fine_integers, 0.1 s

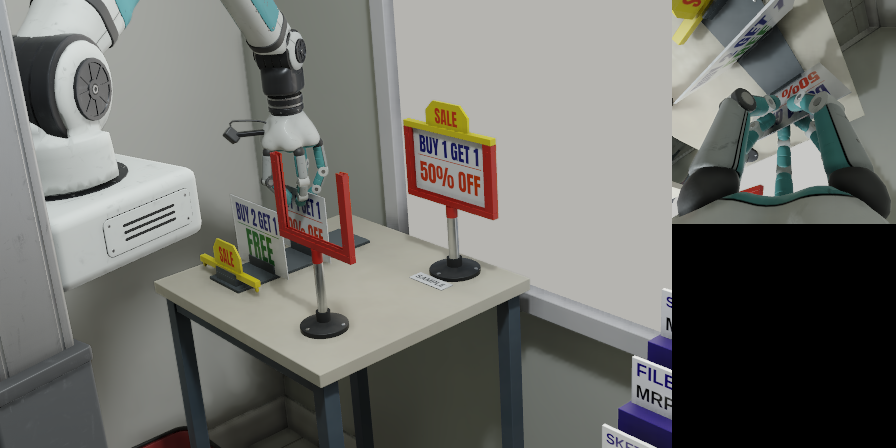R 650 212 116, 0 0 -100, 98 -20 0, 25, tips 0 -21 146, 19 -6 147, 12 17 146, -12 16 147, -19 -6 147. Base. Camera -573 -978 707, 69 63 -36, 64 -76 -9
65022,21240,11603,24321,19799,-12,2477,0,-2089,14628,1866,-589,14683,1192,1677,14646,-1162,1589,14699,-1863,-577,14682,0,0,0

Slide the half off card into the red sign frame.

65050,21219,11609,24324,19797,-2,1628,0,-1689,14628,1366,-389,14683,892,1277,14646,-862,1089,14699,-1363,-477,14682,-3,-3,0
